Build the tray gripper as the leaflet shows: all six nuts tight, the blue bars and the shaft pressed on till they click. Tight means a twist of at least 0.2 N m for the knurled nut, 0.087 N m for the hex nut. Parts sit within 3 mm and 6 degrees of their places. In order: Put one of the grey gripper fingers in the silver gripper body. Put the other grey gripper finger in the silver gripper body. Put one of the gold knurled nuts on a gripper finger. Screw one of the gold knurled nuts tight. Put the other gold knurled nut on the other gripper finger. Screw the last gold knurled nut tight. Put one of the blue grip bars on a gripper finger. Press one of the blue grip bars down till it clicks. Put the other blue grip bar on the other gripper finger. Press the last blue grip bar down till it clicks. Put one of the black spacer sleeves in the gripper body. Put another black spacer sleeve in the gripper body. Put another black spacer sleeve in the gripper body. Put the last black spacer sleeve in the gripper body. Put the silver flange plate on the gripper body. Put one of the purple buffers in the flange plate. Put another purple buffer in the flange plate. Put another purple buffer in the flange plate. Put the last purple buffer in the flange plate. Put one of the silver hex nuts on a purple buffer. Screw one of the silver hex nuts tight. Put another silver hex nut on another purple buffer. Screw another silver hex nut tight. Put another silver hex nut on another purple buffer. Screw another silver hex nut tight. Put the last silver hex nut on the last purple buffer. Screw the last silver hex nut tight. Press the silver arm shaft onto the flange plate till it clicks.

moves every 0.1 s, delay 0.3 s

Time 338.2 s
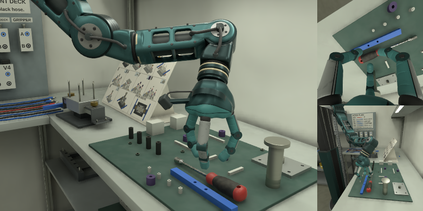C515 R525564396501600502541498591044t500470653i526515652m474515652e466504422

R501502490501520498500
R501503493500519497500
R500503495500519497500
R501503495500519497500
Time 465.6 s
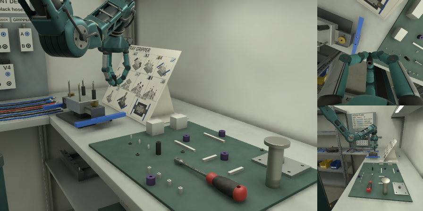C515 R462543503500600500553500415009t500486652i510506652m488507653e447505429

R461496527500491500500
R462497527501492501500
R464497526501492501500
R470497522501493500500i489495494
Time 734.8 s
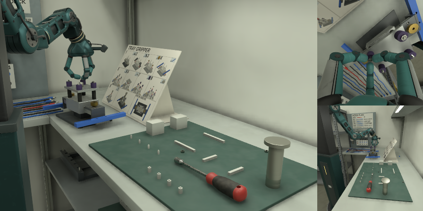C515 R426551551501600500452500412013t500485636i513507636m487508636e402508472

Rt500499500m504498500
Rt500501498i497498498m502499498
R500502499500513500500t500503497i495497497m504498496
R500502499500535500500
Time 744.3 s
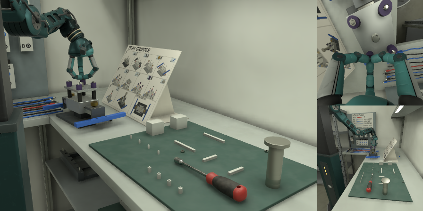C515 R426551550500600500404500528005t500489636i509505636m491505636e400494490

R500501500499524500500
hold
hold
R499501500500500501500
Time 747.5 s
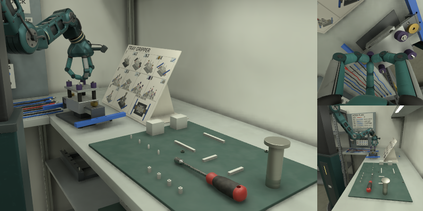C515 R426552550501600500451501413006t500489637i510506637m490506637e401508472

R500501500499535501500t500503498m502499498
R500501500500551500500t500502499
R500501500500557499500t500503499
R499501500500559499500m503498498
R499501500500559500500i496497498
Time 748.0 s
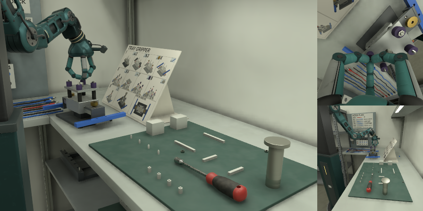C515 R426552550500600499434499425005t500489636i510506636m491505636e401506474

R499501500500559500500t500503498
R499501500499559500500
R499501500499554500500
R499501500499546500500
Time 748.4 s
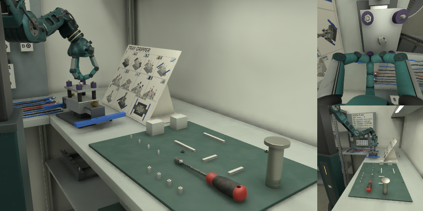C515 R426551550500600501400500498005t500489636i510506636m491505636e399499485

R499501500500540500500
R500501500500531500500
R499501500500517500500
hold
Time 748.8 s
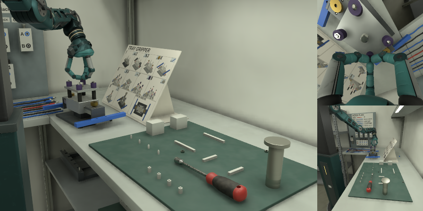C515 R426551550501600500426500568005t500489636i510506636m491505636e402484498

Rt500503499i497498498
Ri496497497m504497497
R499501500t500502499i498498498m502499498
Rt500500499i499500500m501500500
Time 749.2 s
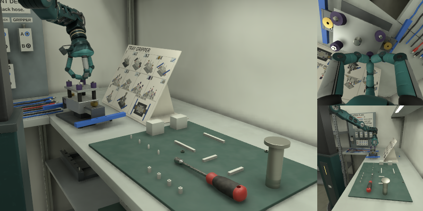C515 R426551550501600500449500586005t500489636i509505636m491505636e405475503

R499501500500492501500t500499500i501500500m499500500
R499501501500478501500t500498500i502501500m498501500
R500501500500467500500t500497500i503502500
R500501500500460500500m498501500
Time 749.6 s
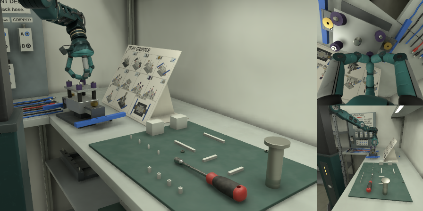C515 R426551550501600500449500586005t500489636i509505636m491505636e405475503

R500501500500451500500t500498500m498501500
R500500500500444500500i501501500
R500500499500441499500
R500499499501442499500
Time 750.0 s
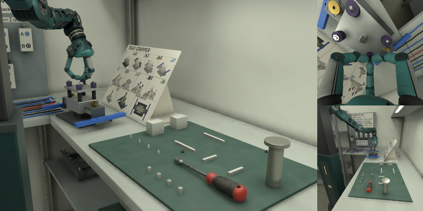C515 R426552550500600500419500559010t500486636i512507636m489506636e402487496

R500500499501442500500t500500501
R501500499500442500500
R501500500500441500500
R501500500501450500500
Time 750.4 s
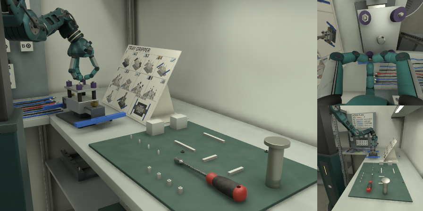C515 R426552550500600499402500481013t500485636i513507636m488507636e399501483

R501500500501472500500
hold
hold
R500501500500500500500
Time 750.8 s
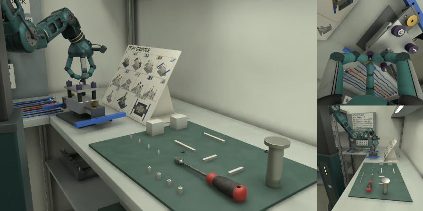C515 R426552550501600499445500417013t500485636i513507636m487507636e401507473

R500500500
Rt500504500i496498500m503498500
Rt500505500m504498500
Rt500505500i496498500
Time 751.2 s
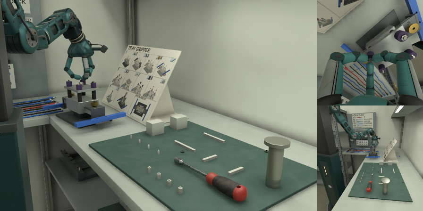C515 R426552550501600500452500412013t500485636i513507636m487507636e402508472

Rt500505500i499500500m504498500
Rt500501499i499499499m501500499
Rt500502498i496498497m503498498
R499502499500509500500t500502497i495497496m504498497
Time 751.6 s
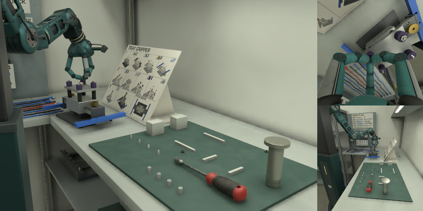C515 R426551550501600500452500412006t500489637i510506637m490506636e402508472

R499502499500530500500i496498497m503498498
R499502499499549501500i495497497
R499501500500558500500
R499501500500559500500m503498498
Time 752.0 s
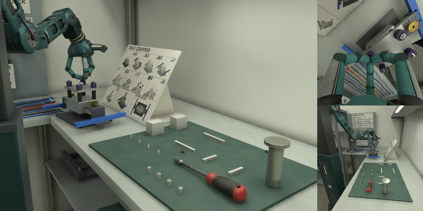C515 R426551550501600500444501417005t500490636i510506636m491505636e401507472

R499501500500559499500
R499501500499559500500
R499501500499559500500
R499501500499557500500
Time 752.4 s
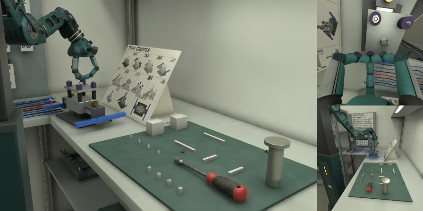C515 R426551550500600500401500483005t500489636i510506636m491505636e399502481

R499501500499549499500
R499501501499542499500
R499501500500534500500
R499501500500520500500
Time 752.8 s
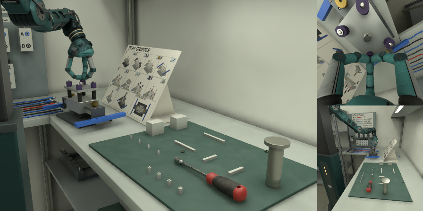C515 R426551550500600500420500560005t500489636i510506636m491505636e401489494

hold
hold
hold
Rt500502499i498498498m502499498
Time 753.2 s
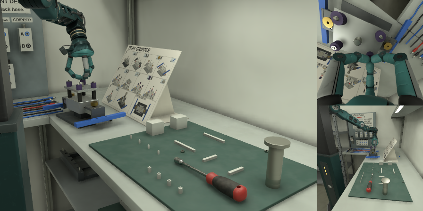C515 R426551550501600500449501586005t500489636i509505636m491505636e405475503

R499502500500497501500t500501500i499500500m501500500
R499502500500485501500t500499500i501500500m499500500
R499501500500471500500t500498500i502501500m499501500
R499501500500462500500t500497500i502501500m498501500
R499501500500454500500t500497500i503502500m497501500
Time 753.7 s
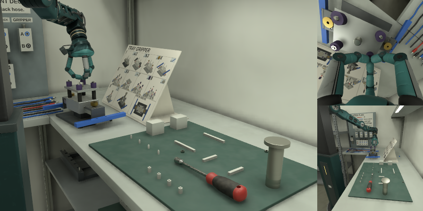C515 R426551550500600500446500584005t500489636i510505636m491505636e405475504

R500501500500446500500i502501500
R500500500500442499500t500499500
R501500500500441499500t500499500
R501500499501441500500
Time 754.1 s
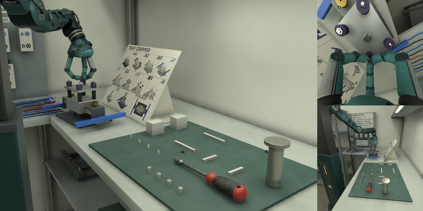C515 R426552550499600500409500541011t500486636i512507636m489507636e401489494

R501500499501441500500
R501500499501442500500
R501500500501444500500
R501499501501463500500t500500501
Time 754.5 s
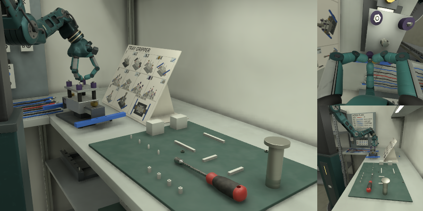C515 R426552550500600499409499459013t500485636i513507636m488507636e399502481

R501499500501485500500
R500500500500497500500
hold
hold
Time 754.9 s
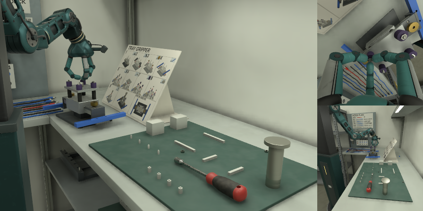C515 R426552551501600500451500413013t500485636i513507636m488507636e401507473

Rt500502500i499499501m501499501
Rt500505500i496498501m504498501
R500500499500501500500t500505500i496498500m504498500
Rt500505500i495497500m505497500
Rt500500499i499499499m501499499
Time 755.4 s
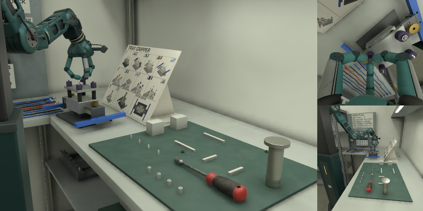C515 R426552551500600500452500412013t500485637i513507636m488507636e402507472

R500501500500504500500t500502498i497498497m503498497
R500501500500523500500t500503497i495497495m505497496
R499501500500544500500i495497496m504497497
R499501500500555500500
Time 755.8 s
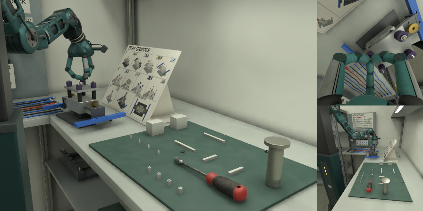C515 R426551550501600500451500413006t500489637i510506638m491505637e402508472

R499501500500558500500
R499501500499559500500
R499501500499559500500
R499501500499559500500
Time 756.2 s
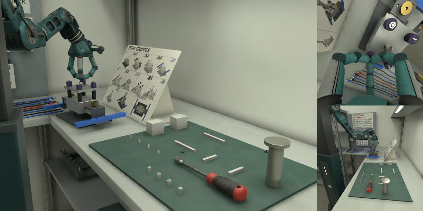C515 R426552550500600500415500448005t500489636i510506636m491505636e399505477

R499501500499557500500
R500501500499550500500
R499501500500543500500
R499501500500537500500
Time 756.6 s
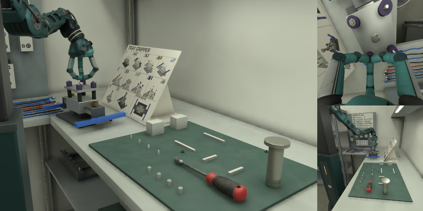C515 R426552550500600500404500529005t500489636i510505636m491505636e400494490

R499501500499524500500
R499501500499510500500
Ri496497498m504497497
hold
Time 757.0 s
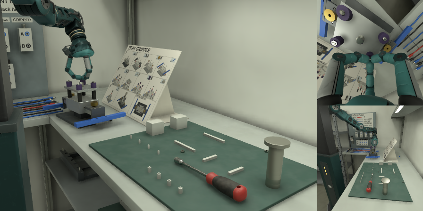C515 R426552550501600500441500581005t500489636i509505636m491505636e404479501

Rt500502499i497498499m503498498
Rt500501499i499499499m501499499
R499501500500498500500t500499500i501500500m499500500
R499501500500487500500i501501500
